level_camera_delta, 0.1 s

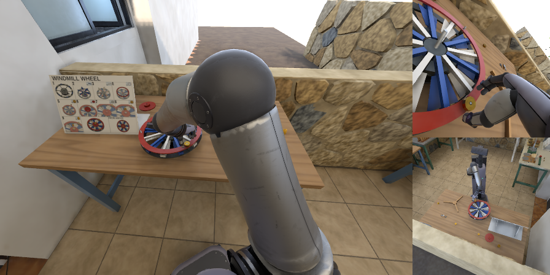R -82 434 405, 1 100 0, 52 0 86, 48, tips 13 9 105, 20 69 105, 6 69 105, -8 34 55. Base. Head -26 46. Camera 539, 0 72 70, 100 0 0

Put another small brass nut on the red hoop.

R499495498500454501500t500500500i500500500m500500500r500500500 B500500500 E500500
